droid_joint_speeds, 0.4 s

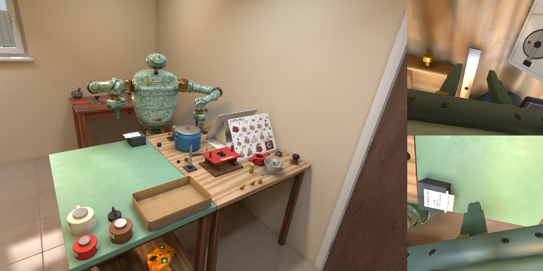R joints 108 53 -85 86 -131 129 -53, 539 -340 267, -1 0 -100, 65 -76 -1, 0. L joints 84 68 -88 126 108 -100 14, 392 294 90, 0 1 -100, 97 25 0, 45. Torso joints 280. Base. Camera 2074 -362 782, -85 36 -39, 36 93 6

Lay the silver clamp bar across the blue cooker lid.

[0.00, 0.00, 0.00, 0.00, 0.00, 0.00, 0.00, 1.00, -0.20, -0.06, -0.04, -0.07, -0.28, 0.18, -0.05, 0.59, 0.000, 0.000, 0.000, 0.000]
